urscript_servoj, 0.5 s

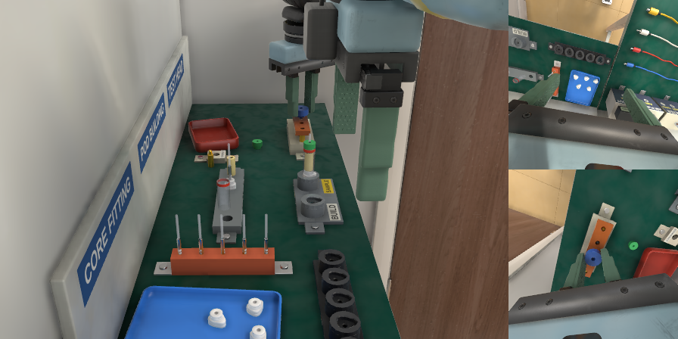R joints 81 67 -77 94 -101 79 -96, 465 -437 868, 0 0 -100, 84 54 0, 27. L joints 100 22 -75 98 -96 103 -106, 469 71 1023, 0 0 -100, 0 100 0, 110. Torso joints 466. Base. Camera 553 461 1206, 0 -89 -46, -100 1 -1
servoj([1.4211, 1.1704, -1.3361, 1.6417, -1.7666, 1.3795, -1.6698]) # right
rq_move(193) # right
servoj([1.7529, 0.3918, -1.3117, 1.7155, -1.6763, 1.7898, -1.8465]) # left
rq_move(0) # left
set_torso([0.466])
set_base([0.000, 0.000, 0.0000])

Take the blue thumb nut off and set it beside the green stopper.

servoj([1.4313, 1.1744, -1.3428, 1.6427, -1.7595, 1.3818, -2.7672]) # right
rq_move(207) # right
set_base([0.000, 0.000, 0.0001])
